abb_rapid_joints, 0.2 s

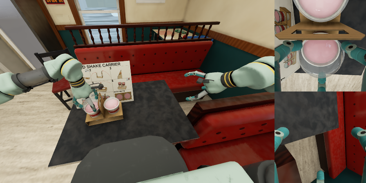R joints 87 93 -73 136 -122 77 -120, 417 -379 231, 62 15 -77, 67 -61 42, 132, tips 0 -74 147, 64 37 147, -64 37 147. L joints 91 42 -86 109 -126 116 -118, 469 196 144, 0 0 -100, -84 -55 0, 84, tips 0 54 146, 45 -21 146, -43 -20 146. Torso joints 348. Base. Camera 105 -15 566, 70 -12 -71, -17 -99 0
T_ROB_R: MoveAbsJ [87.3,93.1,-72.9,136.2,-122.2,77.0,-119.5], vmax, fine, tool0;
T_ROB_R: g_MoveTo 132.4;
T_ROB_R: Set_thumb [0.0,-74.5,146.8];
T_ROB_R: Set_index [64.3,36.9,146.8];
T_ROB_R: Set_middle [-63.9,37.4,146.8];
T_ROB_L: MoveAbsJ [91.3,42.3,-86.3,109.3,-126.0,115.5,-118.1], vmax, fine, tool0;
T_ROB_L: g_MoveTo 84.1;
T_ROB_L: Set_thumb [0.0,53.6,146.4];
T_ROB_L: Set_index [44.5,-21.1,146.3];
T_ROB_L: Set_middle [-42.9,-19.9,146.0];
Set_torso [348.3];
Set_base [0.0,0.0,0.0];

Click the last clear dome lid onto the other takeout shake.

T_ROB_R: g_MoveTo 132.8;
T_ROB_R: Set_thumb [0.0,-74.3,146.8];
T_ROB_R: Set_index [64.4,36.8,146.8];
T_ROB_R: Set_middle [-63.7,37.4,146.9];
T_ROB_L: MoveAbsJ [90.9,42.4,-86.4,109.3,-126.2,115.1,-118.1], vmax, fine, tool0;
T_ROB_L: g_MoveTo 70.0;
T_ROB_L: Set_thumb [0.0,41.1,145.5];
T_ROB_L: Set_index [27.5,-11.1,143.3];
T_ROB_L: Set_middle [-26.9,-11.8,143.2];
Set_base [0.1,-0.2,0.0];
